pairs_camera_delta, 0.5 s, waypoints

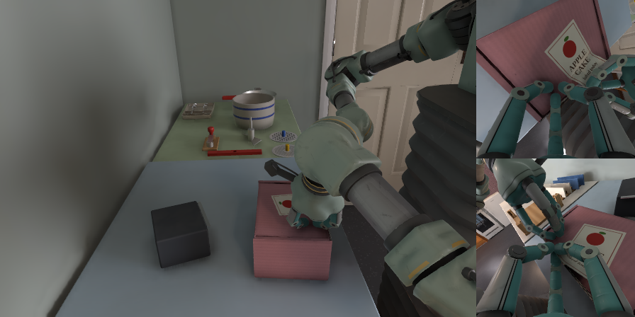R 180 79 676, -47 68 -56, -33 45 83, 1, tips 0 -10 143, 6 2 141, -7 5 143. L 143 117 637, 8 55 83, 6 -83 55, 11, tips 0 14 146, 11 -7 146, -12 -7 147. Base. Camera 509, -5 -90 -44

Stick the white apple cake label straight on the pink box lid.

R: position x=+0 y=+2 z=+2 rotation rx=+0.1 ry=+0.1 rz=+0.0 grip=-1 thumb thumb_x=+0 thumb_y=+5 thumb_z=-2 index index_x=-5 index_y=-1 index_z=-1 middle middle_x=+8 middle_y=-6 middle_z=-5 | L: position x=+0 y=+3 z=+1 rotation rx=-0.2 ry=+0.2 rz=-0.4 grip=+7 thumb thumb_x=+0 thumb_y=+0 thumb_z=+1 index index_x=+5 index_y=-7 index_z=+3 middle middle_x=-1 middle_y=-2 middle_z=+1 | base forward=+0 left=+0 turn_left=+0.0
